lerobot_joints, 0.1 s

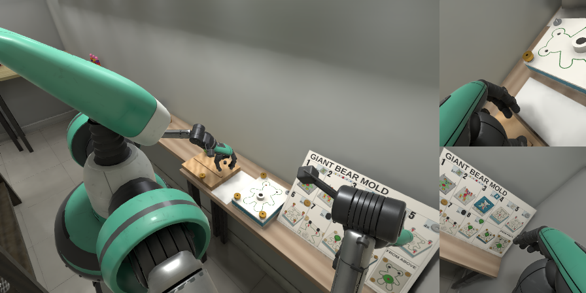R joints 2 66 46 128 78 -106 20, 338 -400 369, 0 0 -100, 100 0 0, 96, tips 15 -12 123, 21 106 124, 4 106 125, -13 107 122, -28 104 102. L joints 21 58 -36 127 35 -69 39, 430 188 94, 1 0 -100, -97 22 -1, 34, tips 15 -22 125, 24 -71 125, 6 -71 125, -10 -40 66, -21 -39 60. Torso joints 347. Base. Camera -12 -479 810, 42 68 -60, 83 -55 -3
{"right_j1.pos": 2.1, "right_j2.pos": 65.8, "right_j3.pos": 46.0, "right_j4.pos": 127.8, "right_j5.pos": 78.5, "right_j6.pos": -106.5, "right_j7.pos": 19.9, "right_grip.pos": 100, "right_thumb_x.pos": 14.9, "right_thumb_y.pos": -12.0, "right_thumb_z.pos": 123.1, "right_index_x.pos": 21.1, "right_index_y.pos": 105.6, "right_index_z.pos": 124.2, "right_middle_x.pos": 3.9, "right_middle_y.pos": 106.3, "right_middle_z.pos": 125.3, "right_ring_x.pos": -12.5, "right_ring_y.pos": 106.7, "right_ring_z.pos": 121.6, "right_little_x.pos": -28.2, "right_little_y.pos": 104.4, "right_little_z.pos": 102.2, "left_j1.pos": 21.4, "left_j2.pos": 57.7, "left_j3.pos": -35.5, "left_j4.pos": 126.7, "left_j5.pos": 35.2, "left_j6.pos": -68.5, "left_j7.pos": 39.5, "left_grip.pos": 35, "left_thumb_x.pos": 14.6, "left_thumb_y.pos": -22.3, "left_thumb_z.pos": 124.6, "left_index_x.pos": 24.0, "left_index_y.pos": -70.9, "left_index_z.pos": 125.0, "left_middle_x.pos": 6.4, "left_middle_y.pos": -71.2, "left_middle_z.pos": 125.2, "left_ring_x.pos": -9.6, "left_ring_y.pos": -40.1, "left_ring_z.pos": 65.8, "left_little_x.pos": -21.1, "left_little_y.pos": -39.1, "left_little_z.pos": 59.5, "t1.pos": 346.5, "forward.pos": 0.0, "left.pos": 0.0, "turn_left.pos": 0.0}

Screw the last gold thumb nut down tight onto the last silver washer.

{"right_j1.pos": 2.1, "right_j2.pos": 65.8, "right_j3.pos": 46.0, "right_j4.pos": 127.8, "right_j5.pos": 78.4, "right_j6.pos": -106.5, "right_j7.pos": 19.9, "right_grip.pos": 100, "right_thumb_x.pos": 14.9, "right_thumb_y.pos": -12.0, "right_thumb_z.pos": 123.1, "right_index_x.pos": 21.1, "right_index_y.pos": 105.6, "right_index_z.pos": 124.3, "right_middle_x.pos": 3.9, "right_middle_y.pos": 106.3, "right_middle_z.pos": 125.3, "right_ring_x.pos": -12.6, "right_ring_y.pos": 106.7, "right_ring_z.pos": 121.6, "right_little_x.pos": -28.2, "right_little_y.pos": 104.3, "right_little_z.pos": 102.2, "left_j1.pos": 8.9, "left_j2.pos": 77.5, "left_j3.pos": -28.7, "left_j4.pos": 133.0, "left_j5.pos": 44.9, "left_j6.pos": -51.1, "left_j7.pos": 36.0, "left_grip.pos": 35, "left_thumb_x.pos": 14.7, "left_thumb_y.pos": -22.1, "left_thumb_z.pos": 124.6, "left_index_x.pos": 24.0, "left_index_y.pos": -71.0, "left_index_z.pos": 125.0, "left_middle_x.pos": 6.3, "left_middle_y.pos": -71.3, "left_middle_z.pos": 125.2, "left_ring_x.pos": -9.7, "left_ring_y.pos": -40.1, "left_ring_z.pos": 65.8, "left_little_x.pos": -20.9, "left_little_y.pos": -39.0, "left_little_z.pos": 59.5, "t1.pos": 346.6, "forward.pos": 0.0, "left.pos": 0.0, "turn_left.pos": 0.0}
